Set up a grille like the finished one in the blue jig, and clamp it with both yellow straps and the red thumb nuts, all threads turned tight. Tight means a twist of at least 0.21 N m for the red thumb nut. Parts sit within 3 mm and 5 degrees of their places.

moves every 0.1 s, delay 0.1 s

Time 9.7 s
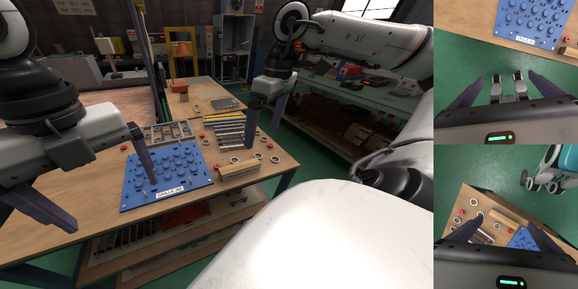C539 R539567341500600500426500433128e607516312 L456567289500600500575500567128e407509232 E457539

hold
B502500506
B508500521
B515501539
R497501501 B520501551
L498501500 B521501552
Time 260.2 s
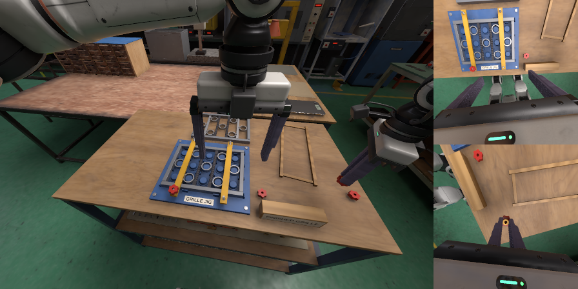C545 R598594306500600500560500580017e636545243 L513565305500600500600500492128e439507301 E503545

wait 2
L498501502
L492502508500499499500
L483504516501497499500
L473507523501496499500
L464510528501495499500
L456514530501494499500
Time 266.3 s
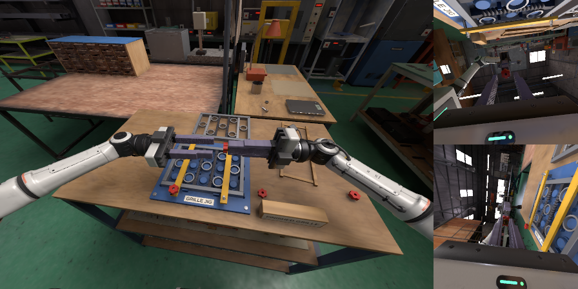C545 R512578325400500508500600500017e619579255 L502578325600500492508500600046e386571274 E503545

L520500499498501501500e512512505
L518499499e511511505
L514500499e508508503
L508500499e505506501
L503500500e503505499
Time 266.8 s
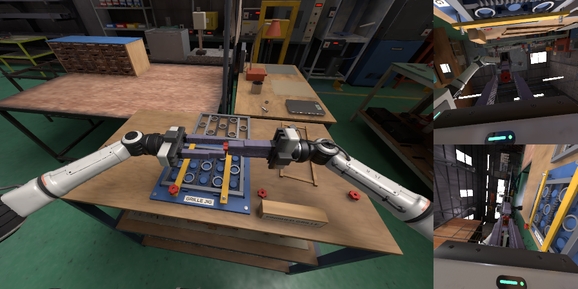C545 R512578325400500508500600500017e619579255 L511578324600500491509503600046e392577276 E503545

L501500500
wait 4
L500500500500500500460
L500500500500500500460
L500500500500500500460
hold
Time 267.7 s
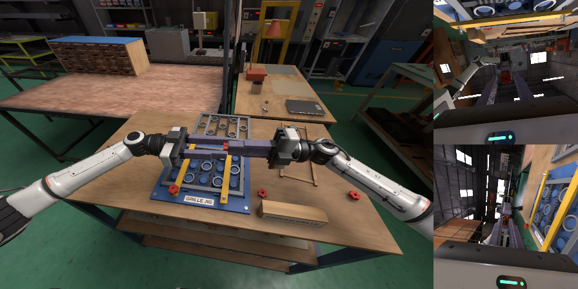C545 R512578325400500508500600500017e619579255 L512578324600500491509502600046e393578276 E503545

hold
L500500500500500500471
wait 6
R500500500500500500511
hold
hold
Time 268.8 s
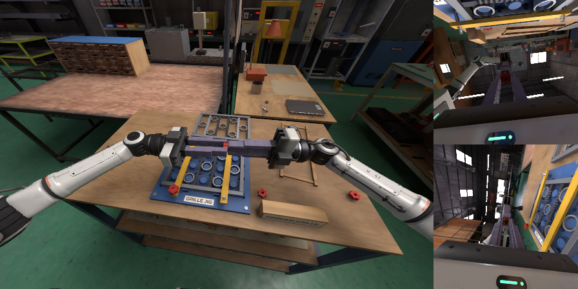C545 R512578325400500508500600500018e619579255 L512578324600500491509502600027e393578276 E503545

hold
R503500500
R508500500
R517500499
R528500498
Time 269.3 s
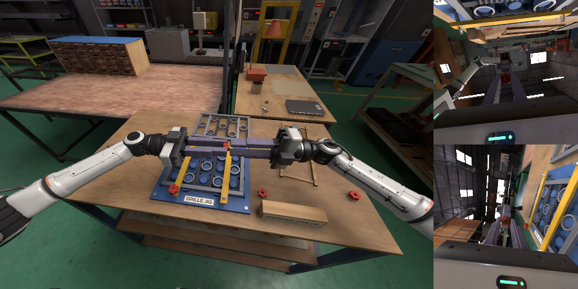C545 R515578324400500508500600500028e619578254 L512578324600500491509503600027e393578276 E503545

R538502496500500495500
R545503492499500486500 L500500500
R545503488499499479500
R540505486498499475500
R537506487498499473500 L498501500500499501500
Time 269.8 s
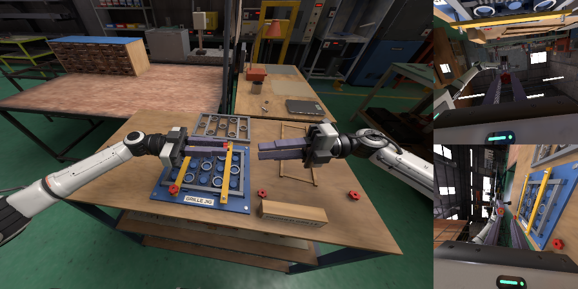C545 R536580320403523508523597498028e629566246 L512578324600500491509502600027e393578276 E503545

R537505487499500472500 L493503500500499503500
R537505486499500472500 L490505500501500507500e494493498
R538504485498500472500 L488507501501501513500e491485502
R539504486498499472500 L488509501501500519500e489473508
R539503486498499472500 L487511500501500524500
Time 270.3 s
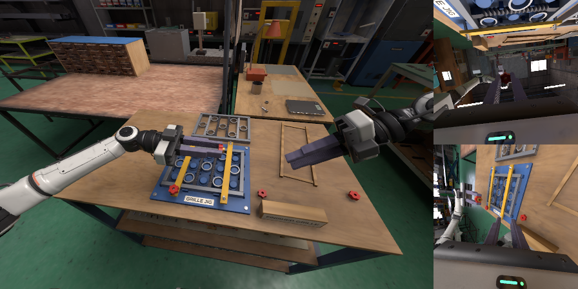C545 R557582312427569506568573494028e636550240 L507581325599515492508502600027e390574275 E503545

R539502485498500472500 L486510501501500526500
R540502485498500472500 L485510501501500526500
R540501485498499472500 L485510501501500526500
R541500485498499473500 L484510501501500526500
R543499485499500475500 L484510501501500526500
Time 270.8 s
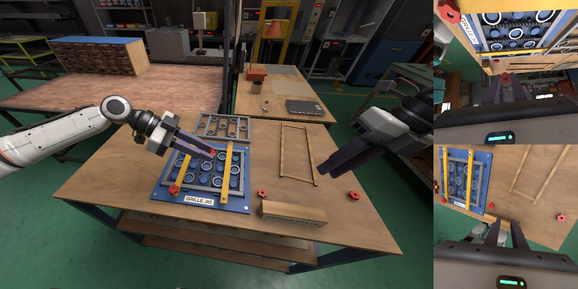C545 R578583303472596502596528493028e636544242 L500587325581559493507502600027e387556282 E503545

R546498483499500478500 L484509501501500526500
R539497484499500484500 L483508500501500526500e516469519
R524498490 L482507501502500527500
R511500496499499498500 L482507501502500527500
L482507501501500526500
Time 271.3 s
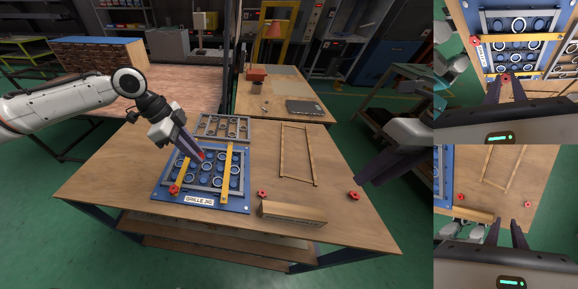C545 R597582296499600501600501492028e637541238 L490591326543590496506501600027e394541292 E503545

R500500500 L480506501501500525500
L479505501501500525500
L481504501501500520500
L486503501501500512500
L491502500
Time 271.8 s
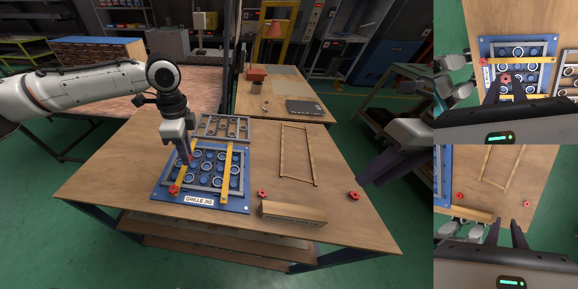C545 R597582296500600500600500493028e637541238 L480594327502600499505501600027e408532300 E503545

L496501500500500501500
hold
hold
L501500504
L501499510
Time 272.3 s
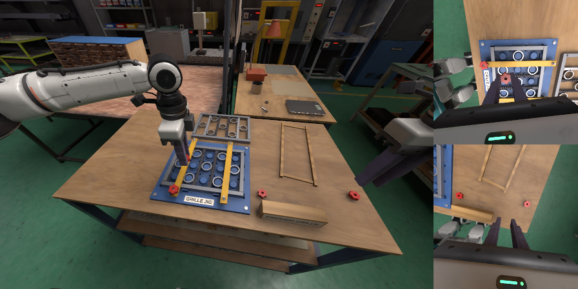C545 R597582296500600500600500493028e637541238 L478595327500600499505501600027e408531300 E503545

L501499521500496500500e509498504
L501500531500491500500e514497506
L501500542500484500500e518498507
L501499550501478500500e526500510
L501500555502476500500e532500511
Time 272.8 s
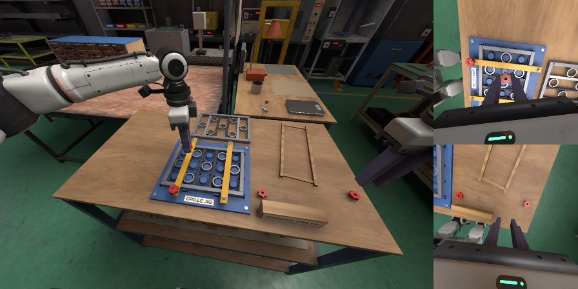C545 R597582296500600500600500493028e637541238 L479594343500600498487502599027e415530302 E503545

L502502556502476500500
L501511551502479500500
L501521543501484500500
L500525528501491500500
L501523513
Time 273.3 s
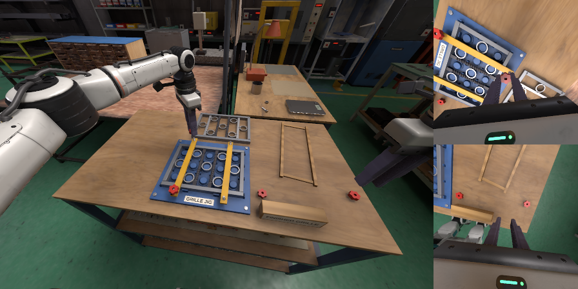C545 R597582296500600500600500493028e637541238 L480600369501600498452502588027e437534307 E503545

L500516504502499501500
L500508501
hold
hold
hold
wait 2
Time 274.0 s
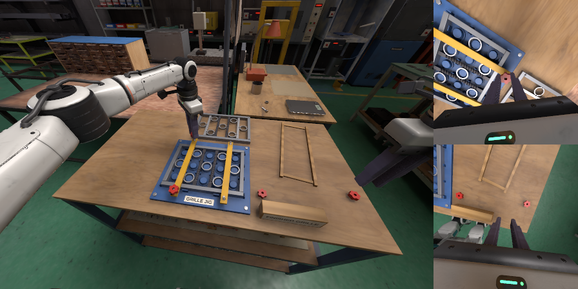C545 R597582296500600500600500493028e637541238 L480606371500600500450500587027e440538307 E503545

L500501500
L500502500500498500500
L500503500500494500500
L500504500500490500500
L500505500500489500500
L500505500500490500500
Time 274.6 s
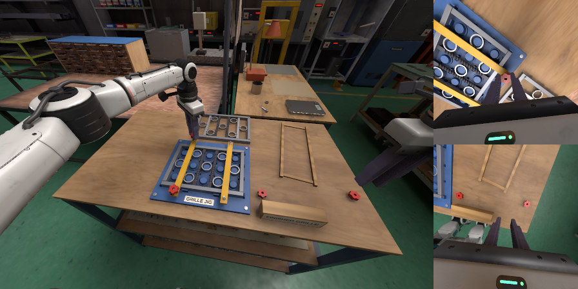C545 R597582296500600500600500493028e637541238 L480608371500600500441500581027e440538307 E503545

L500505500500492500500
L500507500
L500508500
hold
hold
L499506500
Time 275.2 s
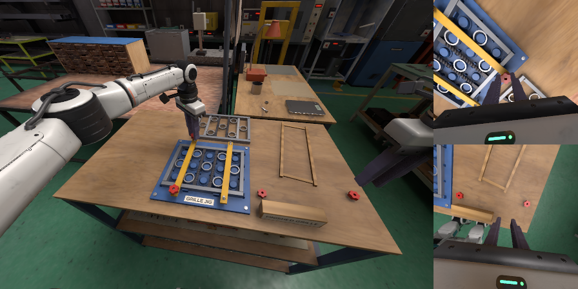C545 R597582296500600500600500493028e637541238 L480608371500600500434500575027e441539308 E503545

L499504500
hold
L500503500
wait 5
L499504500
L499506500
L499509500
L499510500
hold
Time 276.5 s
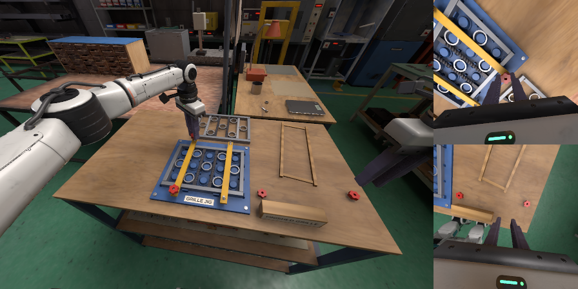C545 R597582296500600500600500493028e637541238 L480608371500600500434500575027e440539308 E503545

L499511500
hold
hold
L499509500
L499507500
L499506500
L499505500
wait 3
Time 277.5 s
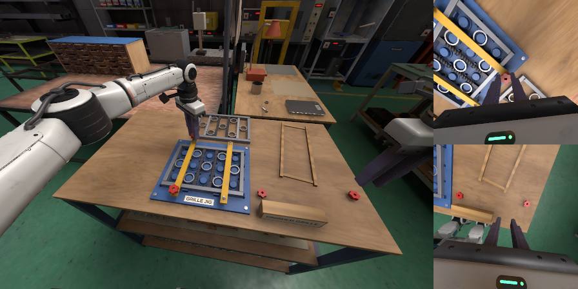C545 R597582296500600500600500493028e637541238 L480608371500600500434500575027e440539308 E503545

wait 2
L499502500
L499499500e497496500
L499497500e498495499
L499496500e499497499
L500497500e499499499
Le500499499
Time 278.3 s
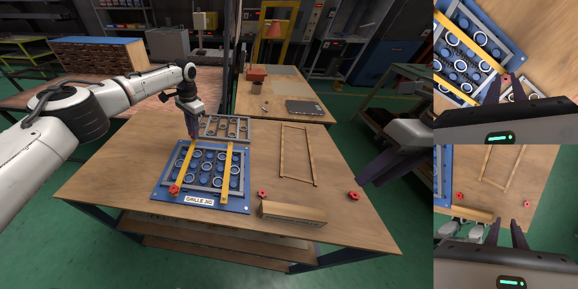C545 R597582296500600500600500493028e637541238 L480607371500600500434500575027e440538307 E503545

hold
hold
hold
hold
L500501500
L500504500
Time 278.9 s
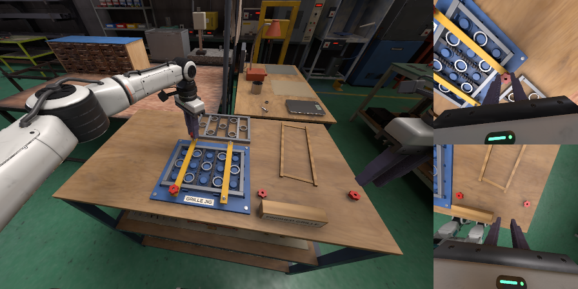C545 R597582296500600500600500493028e637541238 L480606371500600500434500575027e440537307 E503545

L500506500
L500506500
L500506500
L500505500
L500504500
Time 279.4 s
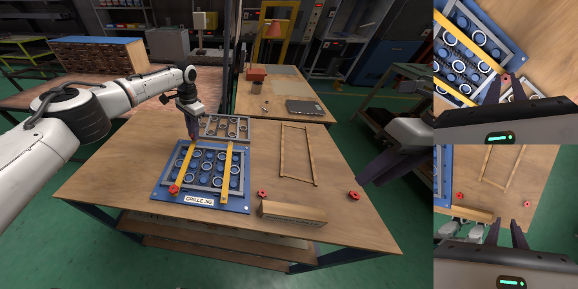C545 R597582296500600500600500493028e637541238 L480610371500600500434500575027e440539307 E503545

hold
hold
L501500501500523500500
L501500501500546499500
L501500501500555499500
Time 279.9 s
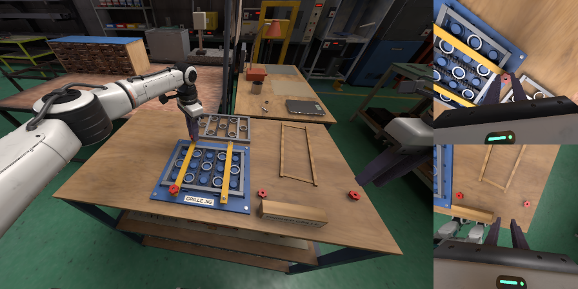C545 R597582296500600500600500493028e637541238 L480610371500600500453500588027e441539308 E503545

L501500501500556500500e500497500
Re500499500 L501500501500556499500
L501500501500556499500
L501500501500556499500
L501500501500556500500
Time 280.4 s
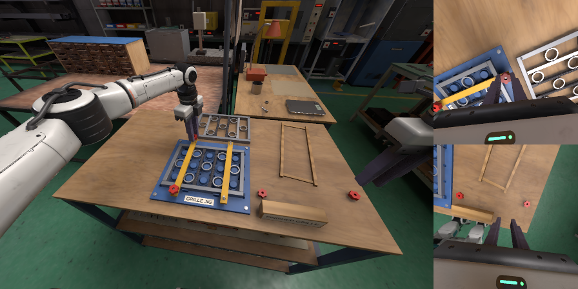C545 R597582296500600500600500493028e637541238 L480610371500600500553500585027e441539307 E503545

L501500501500556500500
L501500501500556500500
L501500501500556500500e501499500
L501500501500556500500
L501500501500556500500
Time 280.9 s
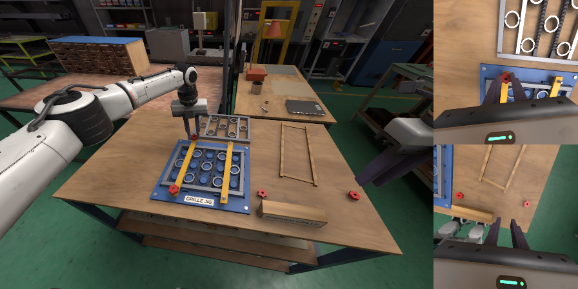C545 R597582296500600500600500493028e637541238 L480610371500600500600500496027e441540307 E503545

L501500501500556500500
L501500501500556500500e502498501
L501500501500556500500
L501500501500556500500
L501500501500556500500
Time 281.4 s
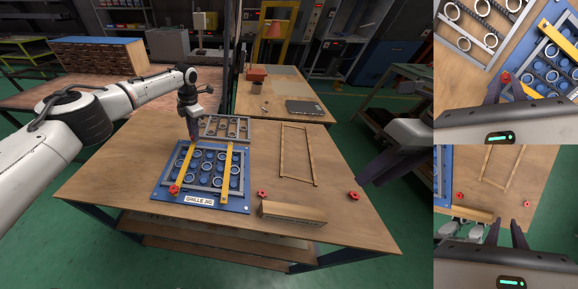C545 R597582296500600500600500493028e637541238 L480610371500600500547500412027e440540307 E503545

L501500501500556500500e501499500
L501500501500556500500
L501500501500556500500
L501500501500556500500
L501500501500556500500e500497500
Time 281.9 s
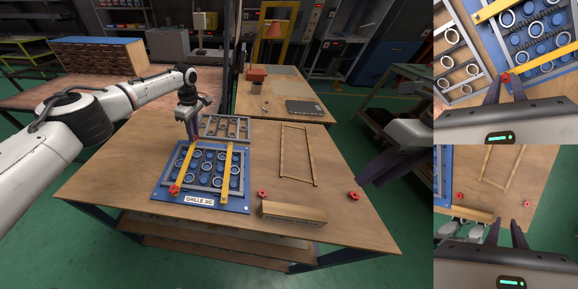C545 R597582296500600500600500493028e637541238 L480611371500600500447500415027e440541307 E503545

L501500501500556500500
L501500501500556500500
L500500501500556500500
L500500501500556500500
L500500501500552500511e499497499
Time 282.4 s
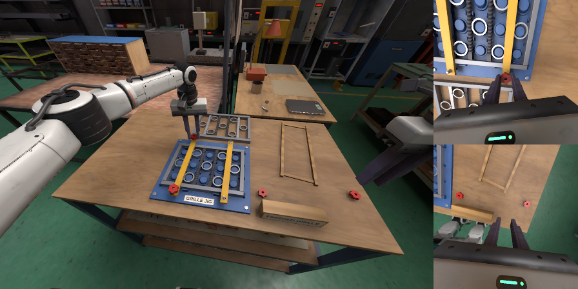C545 R597581296500600500600500493028e637541238 L480610371500600500400500504027e440540307 E503545

L500500501500532500500
L501500501500511500500
hold
hold
hold
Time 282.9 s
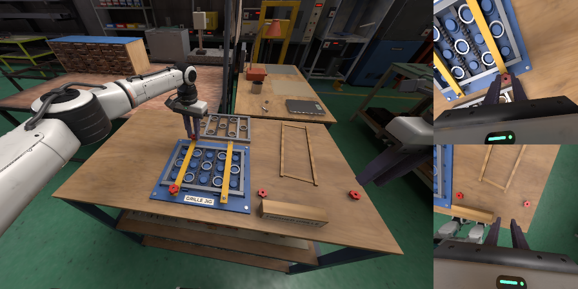C545 R597581296500600500600500493028e637541238 L480610371500600500409500542027e440539307 E503545

L500500500500500500500
hold
hold
hold
L500500500500476500500
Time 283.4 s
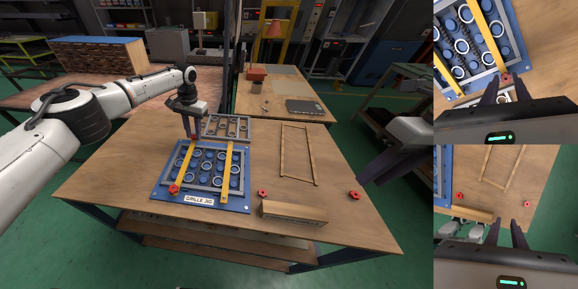C545 R597581296500600500600500493028e637541238 L480610371500600500409500542038e440539307 E503545

L500500500500451500500
L500500500500442500500
L501500501500442500500
L500500501500442500500e501497500
L501500500500442500500
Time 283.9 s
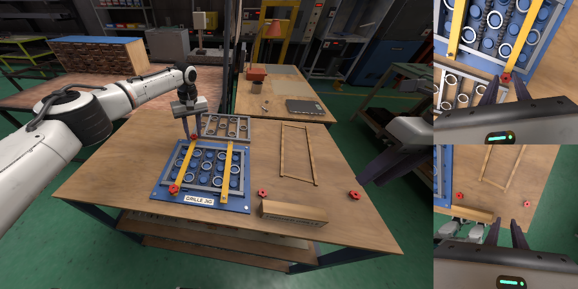C545 R597581296500600500600500493028e637541238 L480610371500600500411500455038e440540307 E503545

L500500500500442500500
L500501500500442500500
L499500500500442501500
L500500500500442500500e502498501
L501500500500442500500
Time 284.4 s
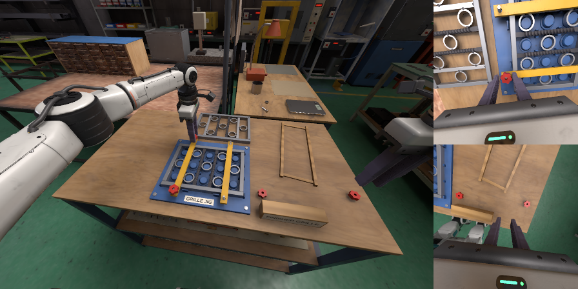C545 R597582296500600500600500493028e637541238 L480610371500600500498500400038e441540307 E503545

L500499500500441500500
L500500499500442500500
L499500500500442500500e499497500
L499500500500442500500
L500499500500442500500
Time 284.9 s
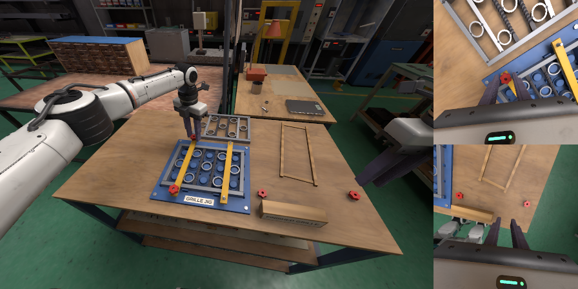C545 R597582296500600500600500493028e637540238 L480610371499600500588501452038e441539307 E503545

L500500500500442500500
L500500500500441500500
L500500500500441499500e499499501
L500500500500442500500
L500500500500442500500
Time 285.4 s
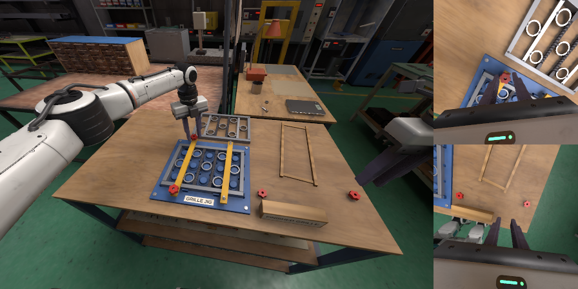C545 R597582296500600500600500493028e637541238 L480610371500600500583500556038e441540307 E503545

L501500500500442500500e498498499
L500500500500442500500
L500499500500446500462
L500500500500466500500
hold
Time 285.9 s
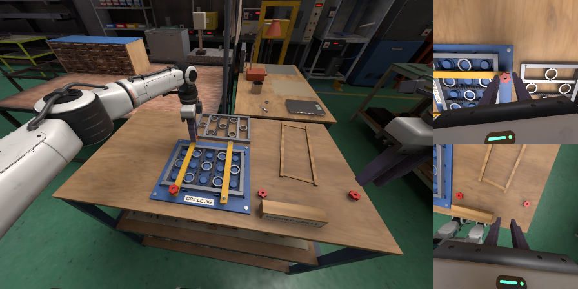C545 R597582296500600500600500493028e637541238 L480610371500600500495500600038e441539307 E503545

L500500500500498500500
hold
hold
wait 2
L500500501501524500500
L500500501500549500500
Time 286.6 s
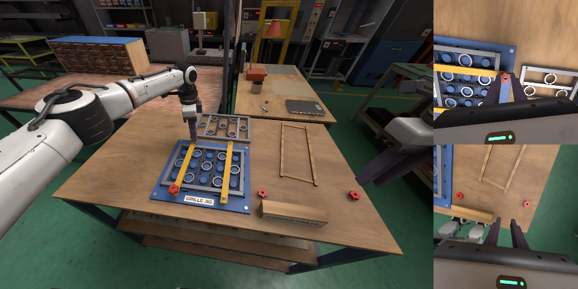C545 R597582296500600500600500493028e637541238 L480610371500600499495501600027e441540307 E503545

L500500501500558500500e501497500
L500500501500558499500
L500500501500558500500
L500500501500559499500
L500500502500559499500
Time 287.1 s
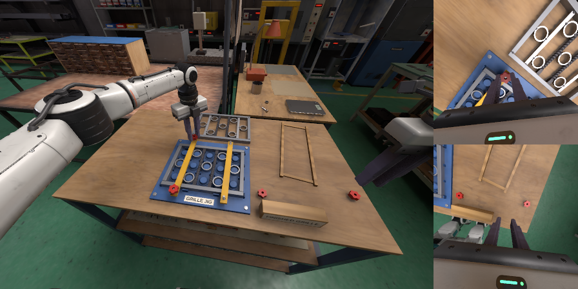C545 R597582296500600500600500493028e637541238 L480610371500600499590500543027e441540308 E503545

L500500502500558500500e502498500
L500500502500558500500
L501500502500559500500
L501500502500559500500
L501500502500558500500e501497500
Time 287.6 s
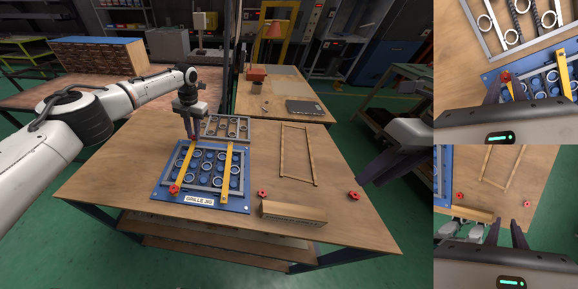C545 R597582296500600500600500493028e637541238 L480610371499600500586500449027e441540308 E503545

L501500502500558500500
L501500502500559500500
L501500502500559500500
L502500501500559500500
L502500501500559500500e500497500
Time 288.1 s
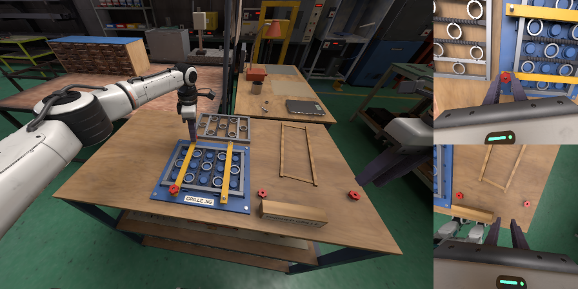C545 R597582296500600500600500493028e637541238 L480610371499600500494500400027e440540308 E503545

L502500501500558500500
L502500501500558500500
L502500501500559500500
L501500500500559500500
L501500500500559500500
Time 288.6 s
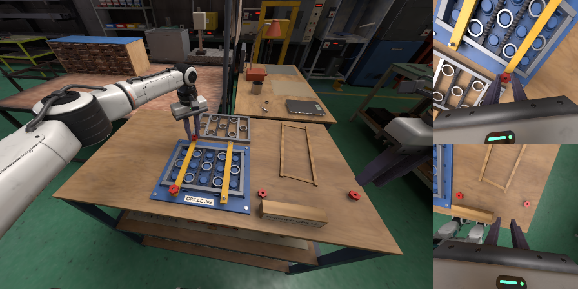C545 R597582296500600500600500493028e637541238 L480610371500600501409500459027e440540307 E503545

L501500500500558500500e501497501
L501500500500554500511
L501500500500534500500
L501500500500513500500
L500500500
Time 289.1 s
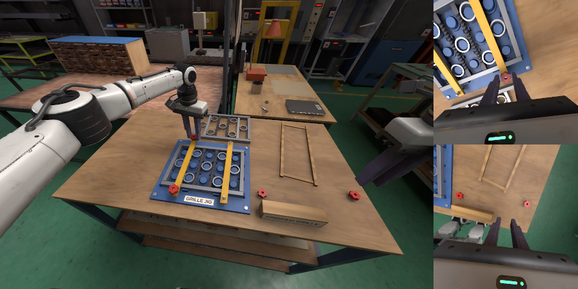C545 R597582296500600500600500493028e637541238 L480610371501600500409500541038e440540307 E503545

hold
hold
L500500500500475500500
L500500500500451500500
L500500500500443500500
L500500500500442500500e502498501
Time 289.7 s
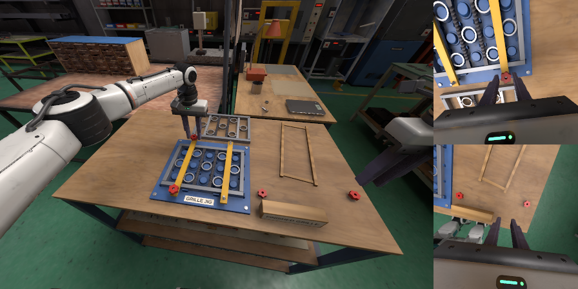C545 R597582296500600500600500493028e637541238 L480610371500600501400500507038e440540307 E503545

L500501500500442500500
L500500500500442500500
L500501499500442500500e501499501
L500500500500442500500
L500499500500442500500
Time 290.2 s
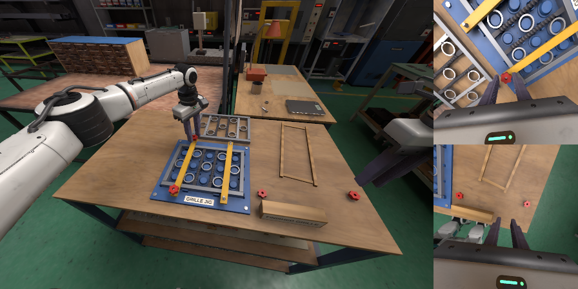C545 R597582296500600500600500493028e637541238 L480611371500600501447500415038e440540307 E503545

L500499500500441500500
L500500500500441500500e501498500
L500501500500442500500
L500500500500442500500
L500500499500442500500
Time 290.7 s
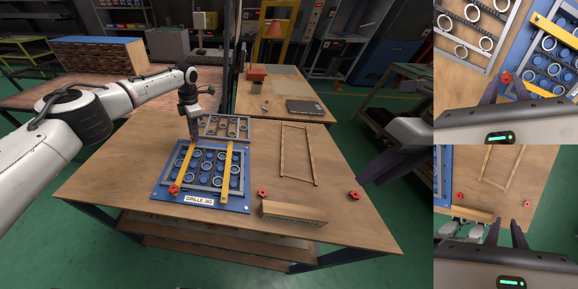C545 R597582296500600500600500493028e637541238 L480610371499600500551501414038e441539307 E503545

L499500500500442500500e499499499
L499500500500442500500
L500500500500442500500
Re499500500 L501500500500442500500e499499500
L500500500500442500500
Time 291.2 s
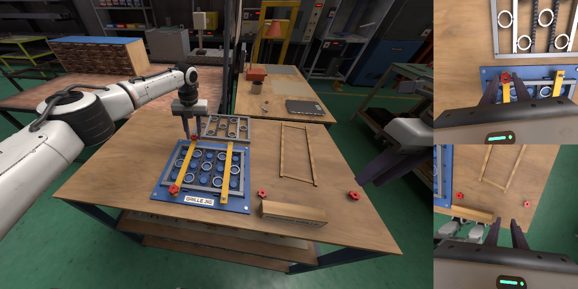C545 R597582296500600500600500493028e637541238 L480610371499600500599501516038e441540307 E503545

L500500500500442500500
L500500500500441499500e497499500
L500500500500442500500
L500500500500442500500
L501500500500446500462
